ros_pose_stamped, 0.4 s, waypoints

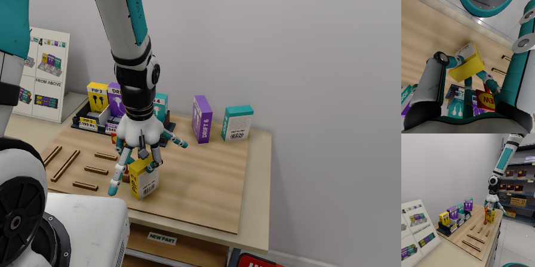R 442 -66 120, 0 0 -100, 63 77 0, 35, tips 0 -27 147, 113 -36 129, 15 21 147, -15 21 147, -113 -37 129. Base. Camera -67 -183 637, 78 -3 -63, 3 -100 9
pose: {position: {x: 0.4420, y: -0.0658, z: 0.1196}, orientation: {x: 0.336, y: 0.942, z: 0.001, w: 0.000}}
gripper: {position: 0.0355}
thumb: {thumb_x: 0.0000, thumb_y: -0.0265, thumb_z: 0.1471}
index: {index_x: 0.1127, index_y: -0.0363, index_z: 0.1292}
middle: {middle_x: 0.0149, middle_y: 0.0206, middle_z: 0.1472}
ring: {ring_x: -0.0145, ring_y: 0.0207, ring_z: 0.1471}
little: {little_x: -0.1126, little_y: -0.0368, little_z: 0.1293}
base: {forward: 0.0000, left: 0.0000, turn_left: 0.000}

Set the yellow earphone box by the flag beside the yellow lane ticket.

pose: {position: {x: 0.4418, y: -0.0655, z: 0.1243}, orientation: {x: 0.336, y: 0.942, z: 0.001, w: 0.000}}
gripper: {position: 0.0143}
thumb: {thumb_x: 0.0000, thumb_y: 0.0082, thumb_z: 0.1236}
index: {index_x: 0.1031, index_y: -0.0335, index_z: 0.1372}
middle: {middle_x: -0.0014, middle_y: -0.0027, middle_z: 0.1292}
ring: {ring_x: 0.0024, ring_y: -0.0059, ring_z: 0.1279}
little: {little_x: -0.1035, little_y: -0.0337, little_z: 0.1369}
base: {forward: -0.0002, left: 0.0002, turn_left: 0.000}
